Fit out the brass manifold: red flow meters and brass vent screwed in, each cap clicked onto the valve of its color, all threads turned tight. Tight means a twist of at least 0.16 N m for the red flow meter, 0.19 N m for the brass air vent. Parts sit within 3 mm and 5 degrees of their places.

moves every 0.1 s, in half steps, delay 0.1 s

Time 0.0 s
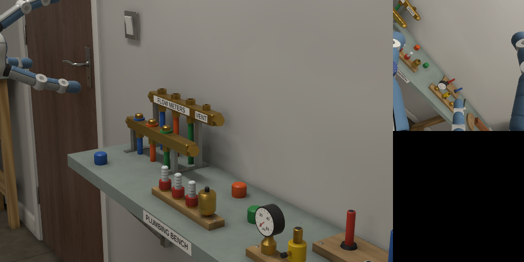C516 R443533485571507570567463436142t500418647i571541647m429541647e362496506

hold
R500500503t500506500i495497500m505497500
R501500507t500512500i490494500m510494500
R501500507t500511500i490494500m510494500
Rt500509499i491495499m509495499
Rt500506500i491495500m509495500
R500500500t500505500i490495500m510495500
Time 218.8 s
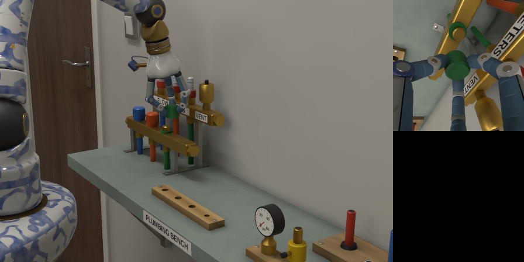C516 R486590620519597511583478550028t500476646i518510646m482510646e412500567

R487528521500494500500
R496518507
hold
R500500497
hold
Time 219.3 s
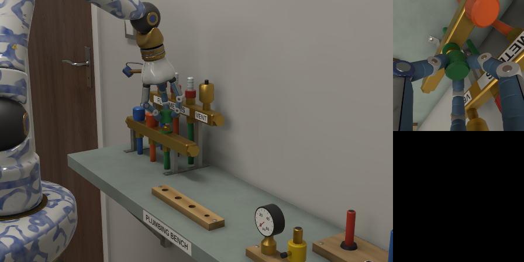C516 R483595624519597512582478553028t500476646i518510646m482510646e411502571

R500500500501500501500
R500506500
R501512499500500503500
R500512500
R500510500
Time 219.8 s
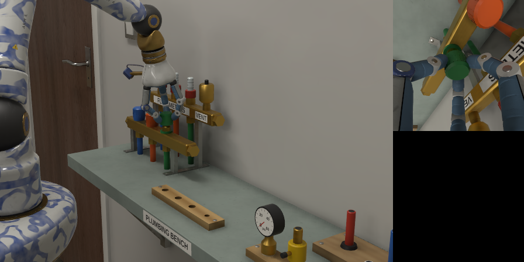C516 R483597624517598512582479553028t500476646i518510646m482510646e412502572

R499514499
R499518499
R500518500
R500516500
R500514500
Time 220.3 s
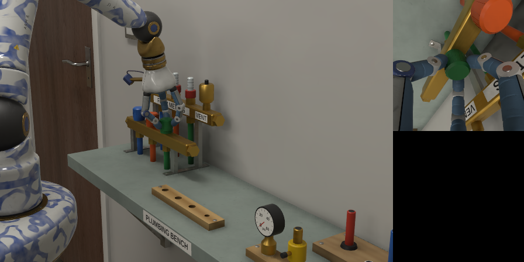C516 R483600624517598512582479553028t500476646i518510646m482510646e413503573

R500518500
R500524500
R500528500
R499526501
R499524501
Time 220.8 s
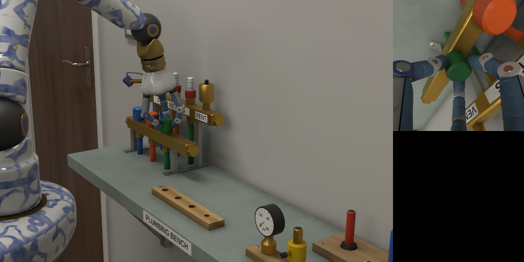C516 R483601624518598513582478553027t500477645i518512645m483511645e413503573

R501512501
R501500501
R503496503
R501494501
R501494501
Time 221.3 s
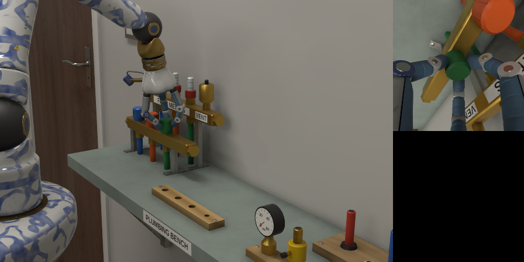C516 R483601624517598512582479553028t500476645i518511645m483510645e413503573

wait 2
R500492500t500511495i486492493m514492493
Rt500501500i499500500m501500500
R500492500t500499500i501501500m499501500
R500490500t500499500
R499482499504496496500t500499499i501501499m499501499
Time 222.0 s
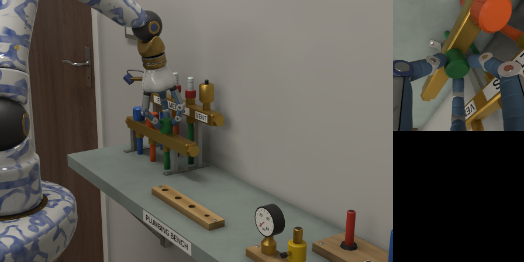C516 R483600624517598512582479553032t500473646i520511646m481511646e413503573

R496472496511492492500t500499499i502501499m498501499
R490452493520486486500t500492500i509505500m490506500
R483434491524482482500t500485501i514508501m485509501
R473422490524482479500i514508501m486508501
R466416488524482479500t500493501
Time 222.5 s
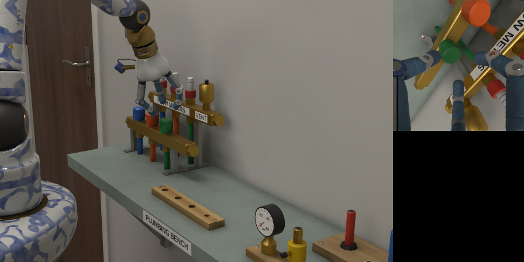C516 R481587623526592529572461557056t500462646i530517646m470517646e410496558

R463416488524482479500t500498500
R462416487524482476500
R462414489523482475500
R463414491524484474500
R466424491524486474500
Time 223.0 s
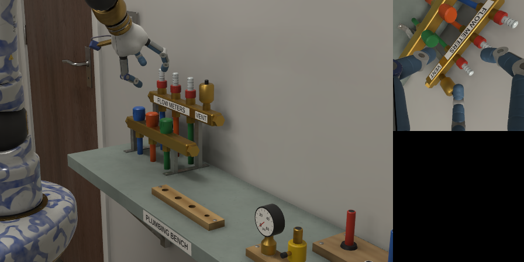C516 R470562621539574556549433555068t500458647i536521646m464521646e415493514

R472438491522486473500e481516429
R479456493517488478500e480514450
R486472497513492485500e479508470
R493486498507496490500e487504487
hold
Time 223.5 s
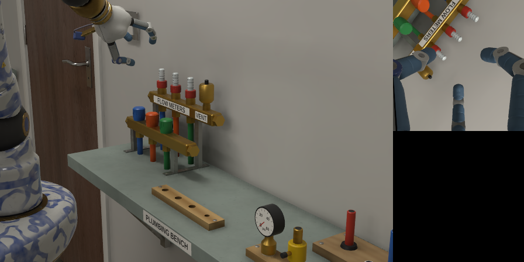C516 R465551620544558568532418548068t500458647i536521646m464521646e410496503

hold
hold
hold
hold
hold
